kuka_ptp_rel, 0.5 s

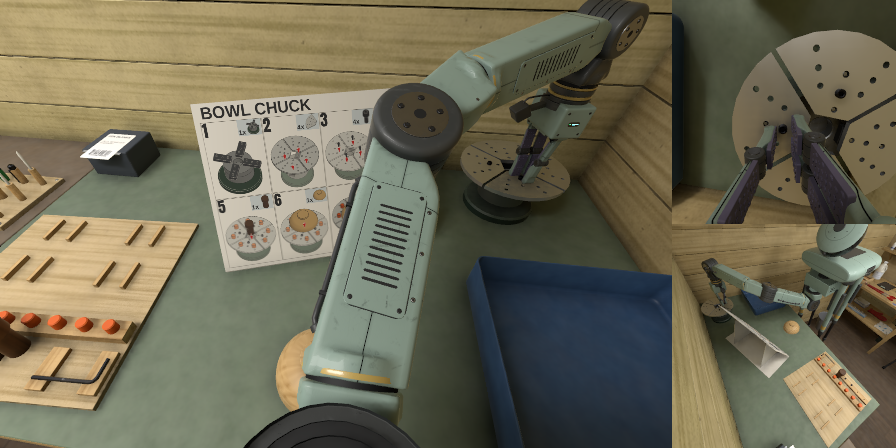R joints 11 112 95 53 69 99 -157, 729 -401 975, 0 0 -100, 100 4 0, 16. Torso joints 599. Base. Head -2 45. Camera 237 -3 1331, 71 -2 -71, -3 -100 0

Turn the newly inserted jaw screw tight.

PTP_REL {A1 -0.12, A2 0.02, A3 -0.04, A4 0.27, A5 0.02, A6 0.00, A7 -0.48}
GRIP(0.0)
